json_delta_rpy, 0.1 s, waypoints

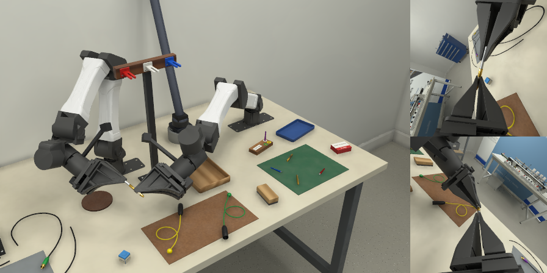R 330 -377 168, 84 38 -38, 54 -58 61, 4. L 371 -352 149, 17 -93 -34, -50 21 -84, 6. Camera 1185 -688 824, -71 48 -51, 56 83 -1

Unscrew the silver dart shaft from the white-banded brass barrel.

{"right": {"rotation": {"roll": -4.5, "pitch": -1.7, "yaw": 2.7}, "grip": 0.00}, "left": {"rotation": {"roll": -0.3, "pitch": -0.3, "yaw": 0.6}, "grip": 0.00}}
